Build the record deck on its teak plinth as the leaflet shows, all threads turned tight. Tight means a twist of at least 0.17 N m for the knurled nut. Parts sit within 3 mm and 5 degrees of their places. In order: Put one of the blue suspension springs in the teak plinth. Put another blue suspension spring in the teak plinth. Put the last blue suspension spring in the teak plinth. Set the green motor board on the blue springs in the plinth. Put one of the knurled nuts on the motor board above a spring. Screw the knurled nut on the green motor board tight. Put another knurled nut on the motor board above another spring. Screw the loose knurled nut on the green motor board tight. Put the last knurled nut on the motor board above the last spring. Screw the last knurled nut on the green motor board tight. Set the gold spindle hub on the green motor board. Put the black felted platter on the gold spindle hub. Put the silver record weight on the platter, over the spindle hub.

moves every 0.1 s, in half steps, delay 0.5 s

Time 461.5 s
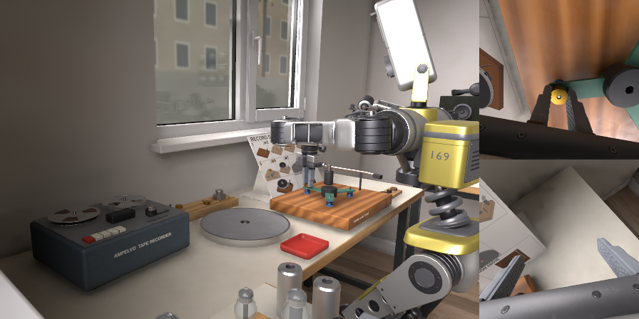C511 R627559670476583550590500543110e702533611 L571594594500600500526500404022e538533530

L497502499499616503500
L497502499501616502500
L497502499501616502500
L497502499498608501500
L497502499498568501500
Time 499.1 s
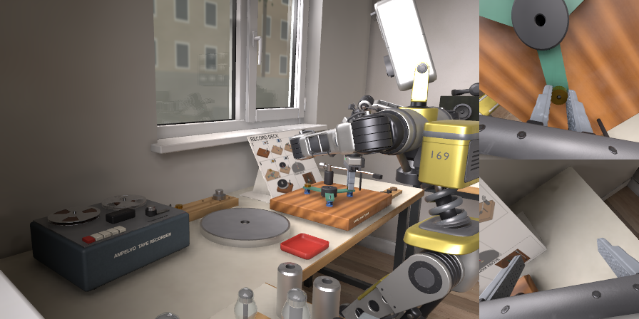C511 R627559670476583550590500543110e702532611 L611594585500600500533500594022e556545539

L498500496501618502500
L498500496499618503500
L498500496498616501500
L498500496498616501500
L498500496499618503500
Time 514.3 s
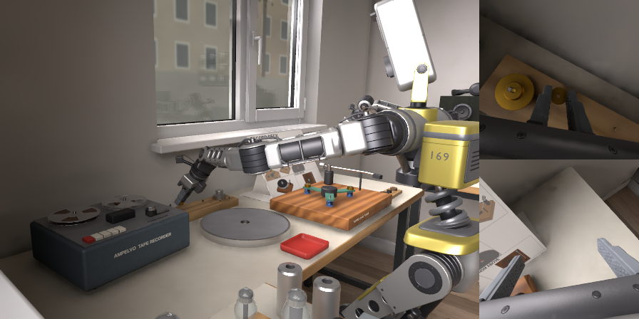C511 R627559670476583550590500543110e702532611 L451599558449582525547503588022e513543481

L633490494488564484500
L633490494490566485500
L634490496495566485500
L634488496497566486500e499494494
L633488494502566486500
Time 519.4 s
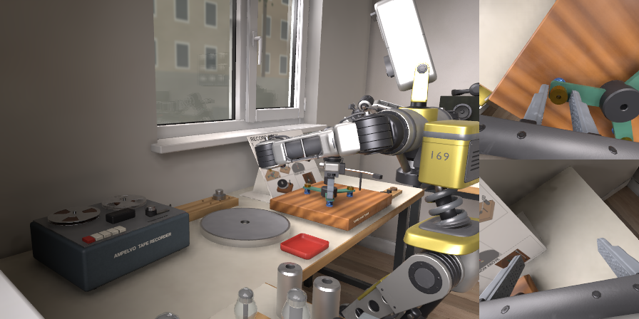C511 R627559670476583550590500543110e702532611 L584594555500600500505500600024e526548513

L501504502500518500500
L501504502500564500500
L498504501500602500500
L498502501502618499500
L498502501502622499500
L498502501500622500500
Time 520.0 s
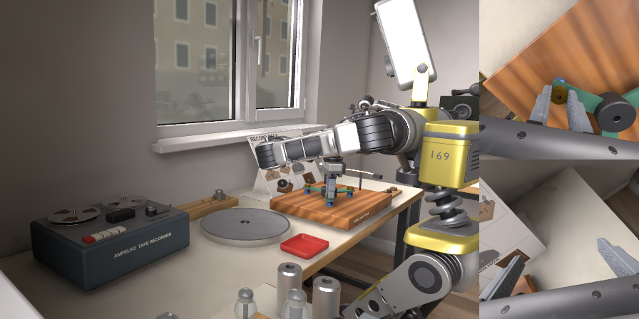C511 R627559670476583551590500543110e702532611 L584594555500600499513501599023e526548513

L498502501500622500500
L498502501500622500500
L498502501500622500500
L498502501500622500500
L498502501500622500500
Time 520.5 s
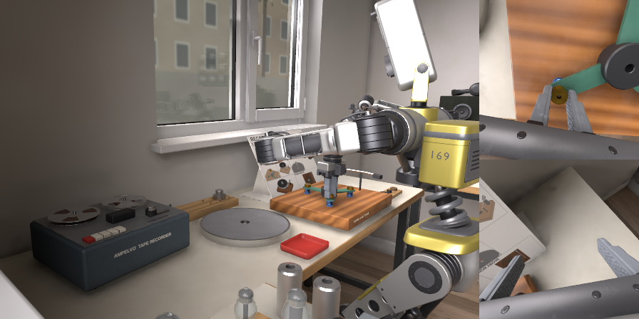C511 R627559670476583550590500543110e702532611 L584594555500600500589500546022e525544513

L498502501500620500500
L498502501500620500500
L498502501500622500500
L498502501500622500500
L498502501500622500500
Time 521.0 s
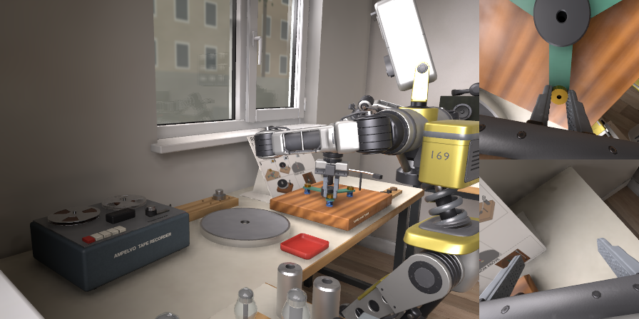C511 R627559670476583550590500543110e702532611 L584594555500600500581500442022e525540514

L498502501500622500500
L498502501500622500500
L498502501500622500500
L498502501498622501500
L498500501498620501500
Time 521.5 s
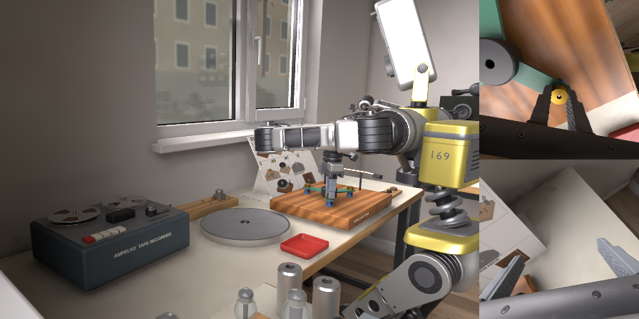C511 R627559670476583550590500543110e702532611 L584594555500600500485500401022e524537514

L498500501500620500500e502482504
L498500501500620500500
L498500501500620500500
L498500501500602500500
L498500501500558500500
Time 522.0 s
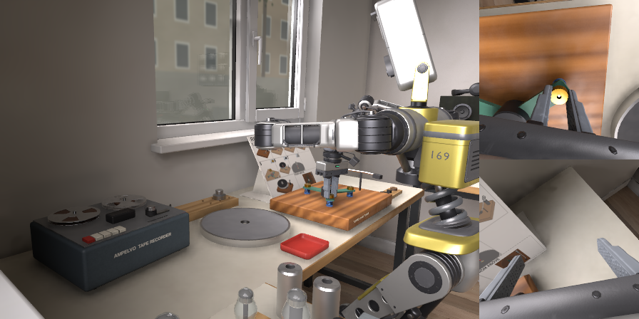C511 R627559670476583550590500543110e702532611 L584594555500600500405500469022e524534515

hold
hold
L498500501500500500510
hold
L500500500500496500500
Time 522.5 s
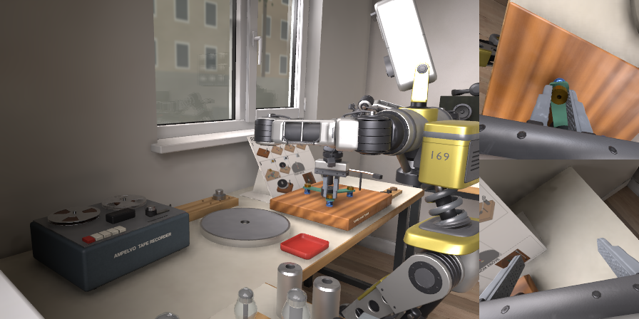C511 R627559670476583550590500543110e702533611 L584594555500600500417500556022e524531515

L500500500500460500500
L500500500500416500500
L500500500500392500500
L500498500500386500500
L500498500500384500500
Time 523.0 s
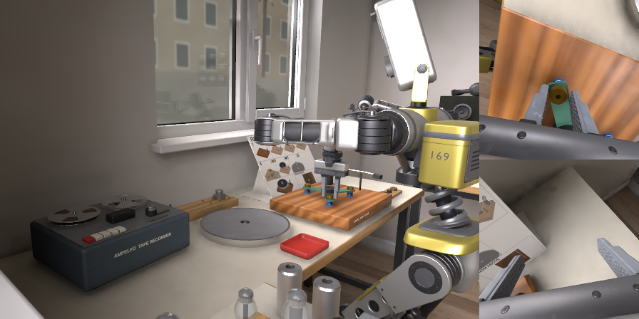C511 R627559670476583550590500543110e702533611 L584594555500600500417500556032e524531515

L500500500500384500500
L500500500500384500500
L500500500500386500500
L502500499500386500500
L500500500500384500500e499504498
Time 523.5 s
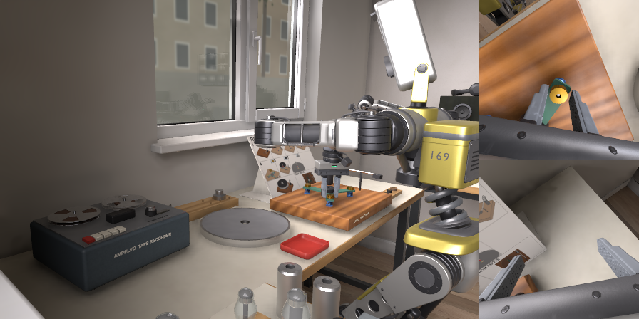C511 R627559670476583550590500543110e702533611 L584594555500600500405500469032e524533515

L500500500500384500500
L500500500500384500500
L500500500500384500500
L500500500500384500500
L500500500500386500500
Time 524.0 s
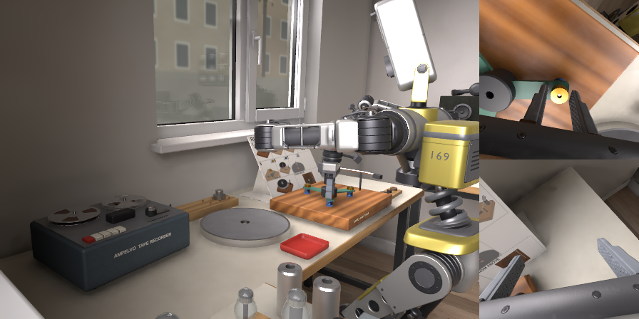C511 R627559670476583550590500543110e702533611 L584594555500600500480500402032e524536514

L500500500500386500500
L500500500501384502500
L500500500501384502500
L500500500500386500500
L500500500500386500500
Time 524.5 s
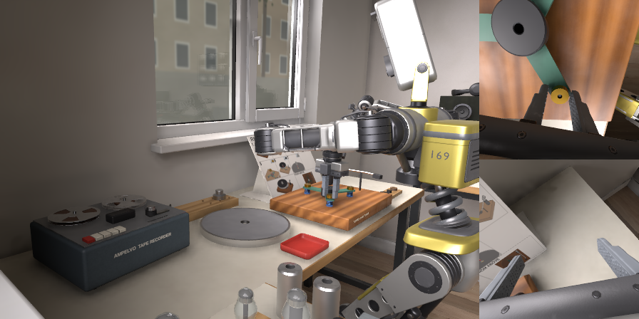C511 R627559670476583550590500543110e702532611 L584594555500600500576500435032e524539514

L500500500500384500500e502510499
L501500502500384500500
L500500500500384500500
L500500500500384500500
L502500499500386500500
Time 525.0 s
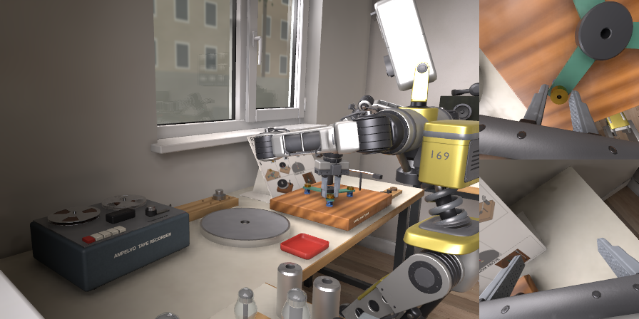C511 R627559670476583550590500543110e702532611 L584594555500600500594500534032e525543513

L500500500500388500482
L500500500500422500500
L501500502500466500500
hold
L501500502500504500500
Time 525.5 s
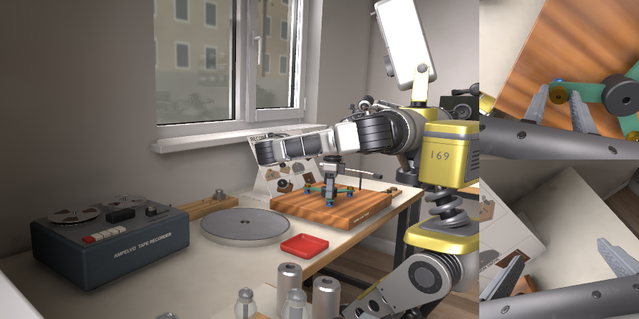C511 R627559670476583550590500543110e702532611 L584594555500600500517500599032e526547513

L501500502500540500500
L501500502500584500490
L501500502500610500500
L501500502500618500500
L500500500500616500500
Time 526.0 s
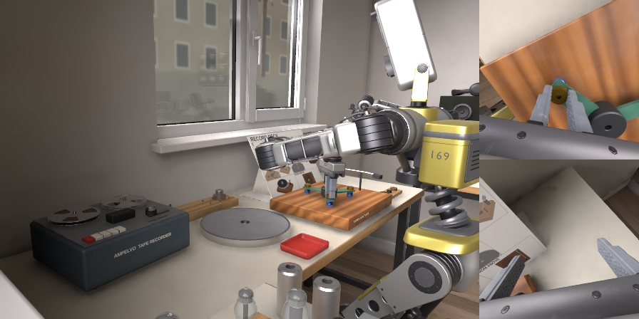C511 R627559670476583550590500543110e702532611 L584594555500600500485500599022e526549513

L500500500500616500500
L500500500500616500500
L500500500500616500500
L500500500500616500500
L500500500500616500500
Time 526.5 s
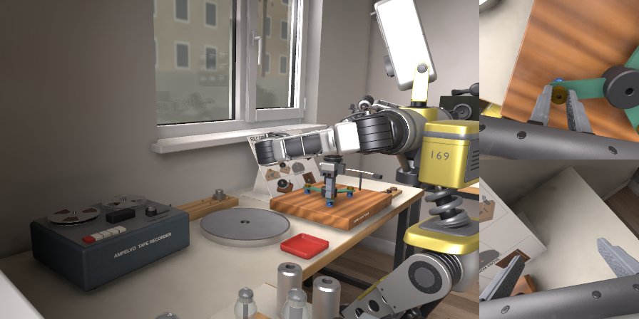C511 R627559670476583550590500543110e702532611 L584594555500600500567500574022e525545513

L500500500500614500500
L498502501500614500500
L498502501500616500500
L498502501498616501500
L498502501498616501500
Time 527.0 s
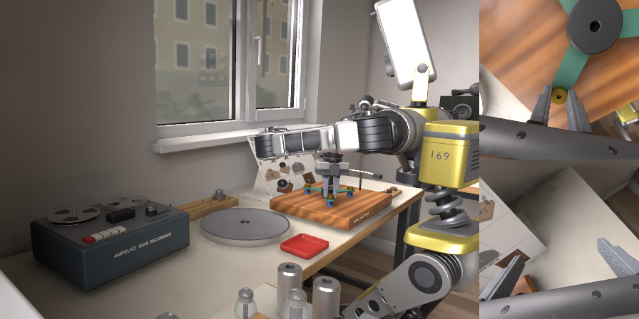C511 R627559670476583550590500543110e702532611 L584594555500600500597500477022e525541514

L498502501500616500500
L498502501500614500500e499480503
L498502501500614500500
L496502502500616500500
L496502502500616500500
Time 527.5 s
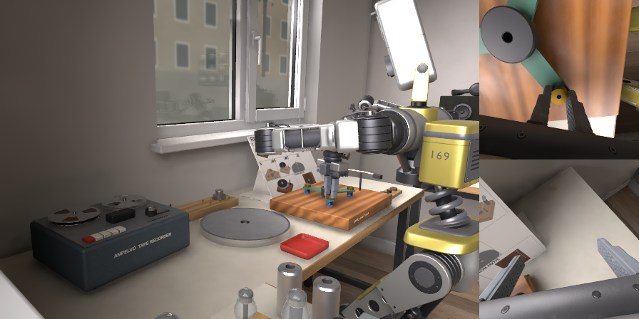C511 R627559670476583550590500543110e702532611 L584594555500600500528500404022e525538514

L496502502500616500500
L497502504500614500500
L497502504500614500500
L499502503500616500500
L499502503500616500500
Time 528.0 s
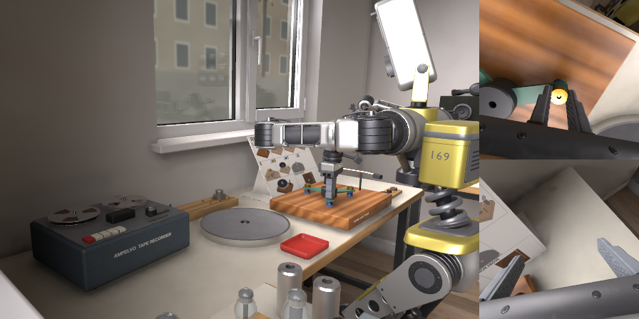C511 R627559670476583551590500543110e702533611 L584594555500600500430500428022e524534515

L499502503500612500500
L499502503500578500500
hold
L499502503500506500500
hold
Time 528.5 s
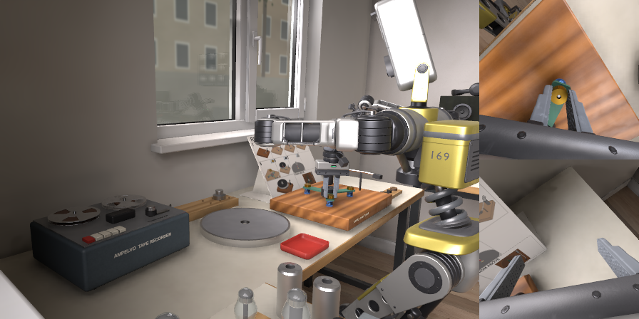C511 R627559670476583551590500543110e702533611 L584594555500600500403500525022e524532515

L499502503500500500510
hold
hold
hold
L502500499500496500500
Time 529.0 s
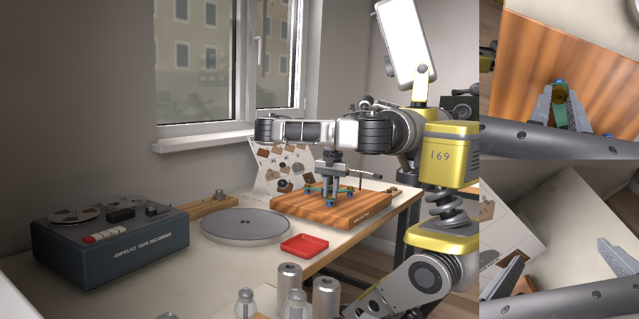C511 R627559670476583550590500543110e702533611 L584594555500600500418500557022e524531515

L500500500500462500500
L500500500500418500500
L500500500500392500500
L500500500501384502500
L500500500501384502500
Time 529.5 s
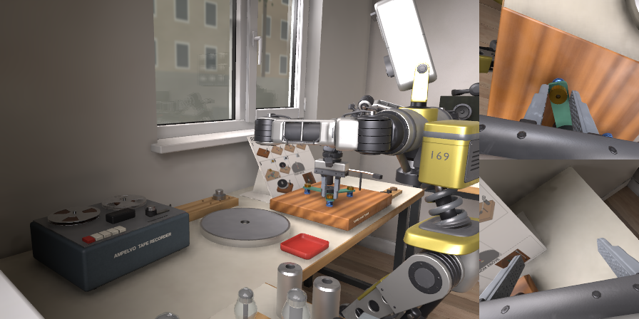C511 R627559670476583550590500543110e702533611 L584594555500600500417500556032e524531515

L500500500500384500500e499506498
L500500500500384500500
L500500500500384500500
L500500500502386499500
L500500500502386499500
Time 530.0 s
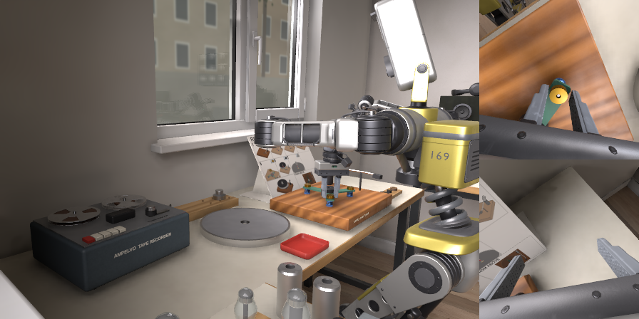C511 R627559670476583550590500543110e702533611 L584594555499600500405499469032e524533515

L500500500500384500500
L500500500500384500500
L500500500500384500500
L500500500500384500500e499506498
L500500500500386500500
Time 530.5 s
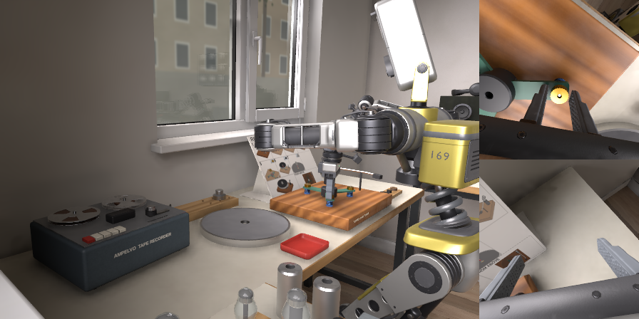C511 R627559670476583550590500543110e702532611 L584594555500600500480500402032e524536514

L500500500500386500500
L499500498500384500500
L500500500500384500500
L500500500500384500500
L500500500500384500500
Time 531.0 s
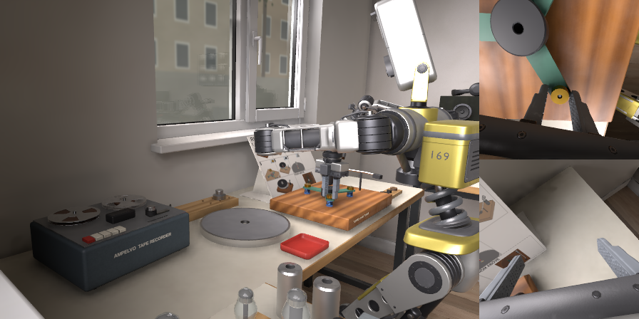C511 R627559670476583550590500543110e702533611 L584594555500600500576500435032e524539514

L500500500500386500500
L500500500498386501500
L500500500500384500500
L500500500500384500500
L500500500500384500500
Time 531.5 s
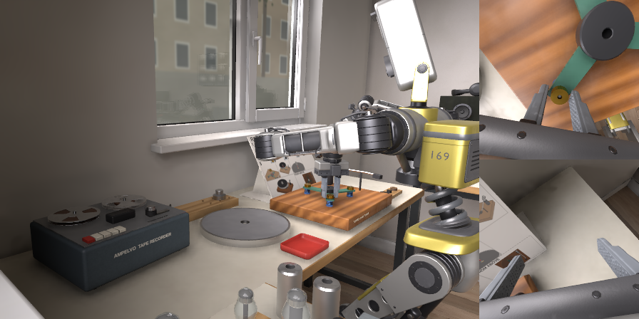C511 R627559670476583550590500543110e702533611 L584594555500600500594500534032e525543513

L500502500498388501482e505512502
L500500500500424500500
L501500502500468500500
hold
L501500502500502500500
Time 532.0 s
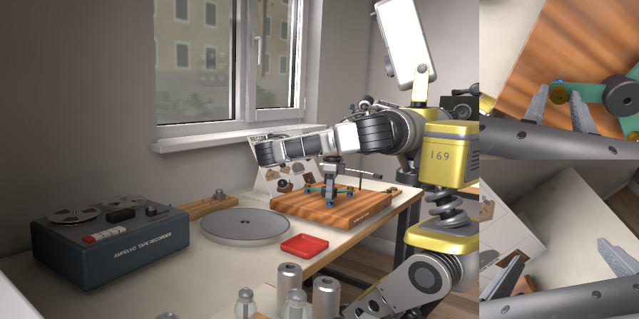C511 R627559670476583550590500543110e702533611 L584594555500600500516500599032e526548512

L501500502500538500500
L501500502500584500500
L501500502500610500500
L500500500500616500500
L500500500500616500500
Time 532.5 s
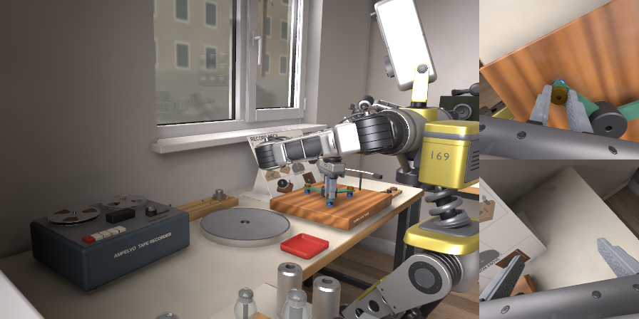C511 R627559670476583550590500543110e702533611 L584594555500600500482500598023e526549513

L500500500500616500500
L500500500500614500500
L499500498500614500500
L499500498500616500500
L499500498500616500500
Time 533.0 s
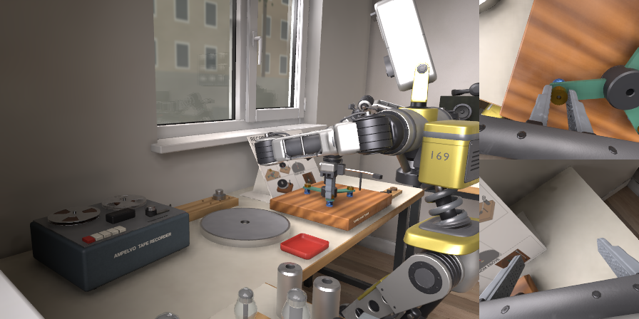C511 R627559670476583550590500543110e702533611 L584594555500600500567500574023e525545513

L499500498500616500500
L497500499498616501500
L497500499498616501500
L498500501500614500500
L498500501500614500500
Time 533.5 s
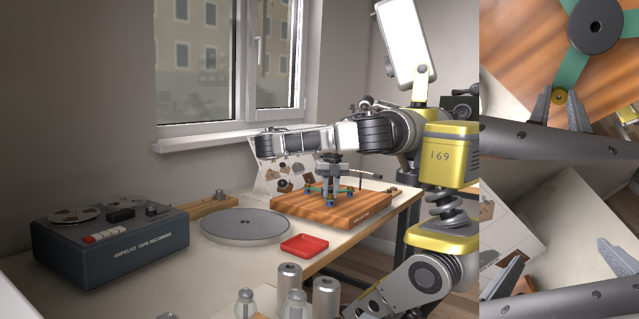C511 R627559670476583550590500543110e702533611 L584594555500600500597500478023e525541514

L498500501500616500500e499480503
L498500501500616500500
L498500501500616500500
L498500501500616500500
L498500501500616500500
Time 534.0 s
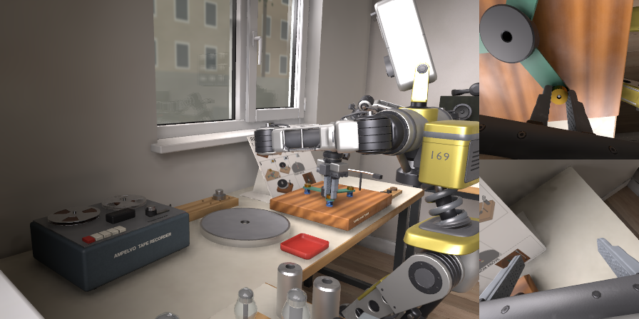C511 R627559670476583550590500543110e702533611 L584594555500600500529500404022e524538514

L498500501500614500500
L498500501500614500500
L498500501500616500500
L498500501500616500500
L498500501500616500500
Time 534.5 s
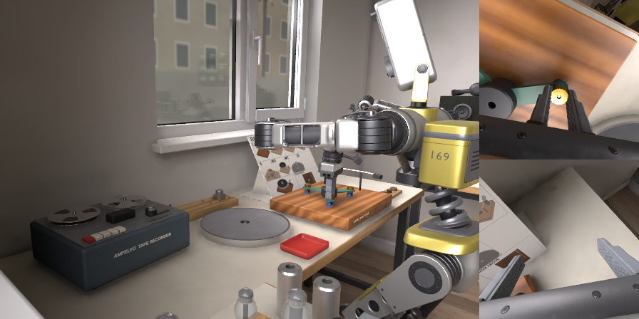C511 R627559670476583550590500543110e702533611 L584594555500600500430500428022e524534515

L498500501500612500500
L498500501500578500500
hold
L498500501500506500500
hold
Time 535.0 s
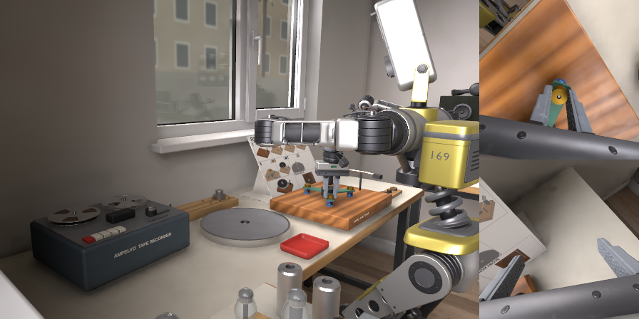C511 R627559670476583550590500543110e702533611 L584594555500600500406500535022e524532515

L498500501500500500510
hold
hold
hold
L500500500500496500500
L500500500500462500500
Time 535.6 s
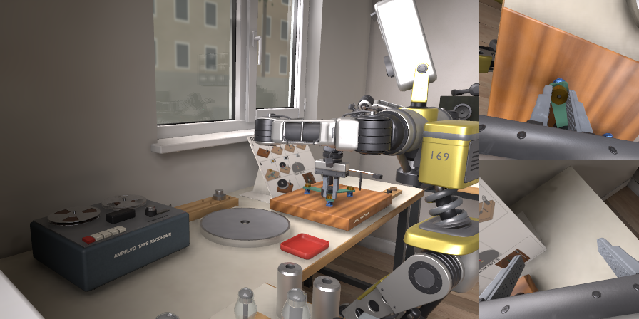C511 R627559670476583550590500543110e702533611 L584594555500600500418500557022e524531515

L500500500500418500500
L500500500500392500500e500502500
L500500500500386500500
L502500499500384500500
L502502499500384500500
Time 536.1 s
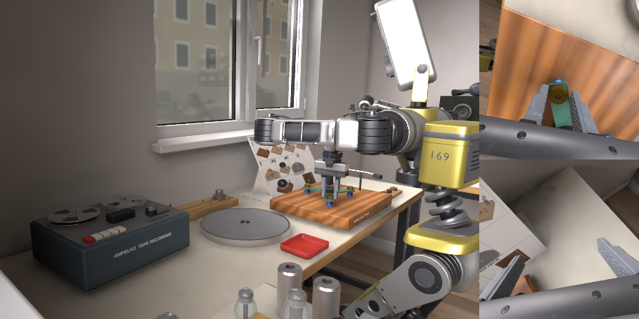C511 R627559670476583550590500543110e702533611 L584594555500600500412500548032e524531515

L500500500500384500500
L500500500500384500500
L500500500500384500500
L500500500500386500500
L500500500500386500500
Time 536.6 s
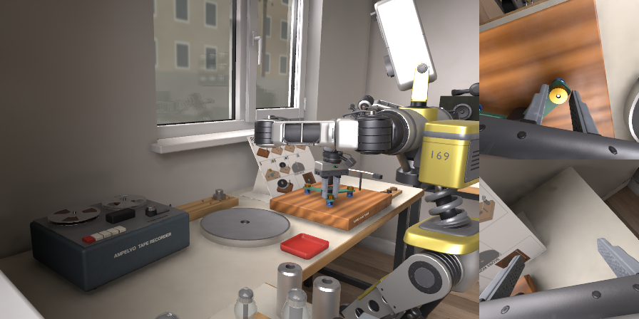C511 R627559670476583550590500543110e702532611 L584594555500600500414500450032e524533515

L500500500500384500500
L500500500500384500500
L500500500501384502500
L500500500501384502500e500504500
L500500500500386500500
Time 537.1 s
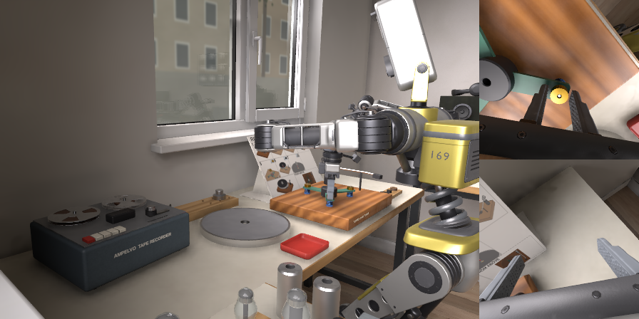C511 R627559670476583550590500543110e702532611 L584594555500600500501500400032e524537514

L500500500502386499500
L500500500500384500500
L500500500500384500500
L500500500500384500500
L500500500500384500500
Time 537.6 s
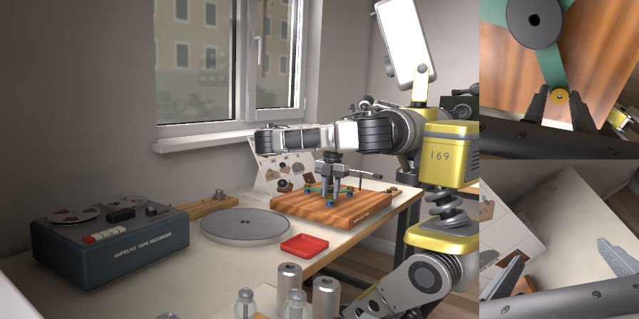C511 R627559670476583550590500543110e702533611 L584594555500600500588500452032e525539514

L500500500500386500500
L500500500501386502500
L500500500500384500500
L500500500500384500500
L500500500500388500482
